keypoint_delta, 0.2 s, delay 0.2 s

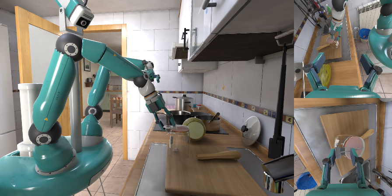R 93 189 701, 51 86 3, 82 -47 -31, 42. L 15 12 963, 1 54 -84, -92 33 20, 96. Camera 1247, 0 10 100, 100 0 0

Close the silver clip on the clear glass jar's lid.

R505498498497499501489508504 L500500500
